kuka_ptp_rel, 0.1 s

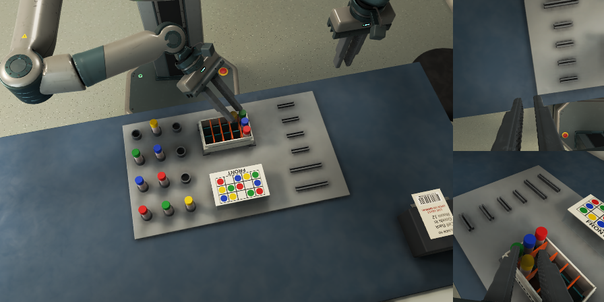R joints 84 9 -91 120 -137 69 66, 516 201 884, 42 57 -70, 80 -60 -1, 28. L joints 130 76 -111 113 106 -103 45, 461 479 1013, 0 0 -100, 14 -99 0, 17. Torso joints 598. Base. Camera 1053 152 1791, -42 2 -91, 6 100 0

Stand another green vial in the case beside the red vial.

R: PTP_REL {A1 0.39, A2 -0.10, A3 0.01, A4 -0.01, A5 0.30, A6 -0.03, A7 0.16}
R: GRIP(33.9)
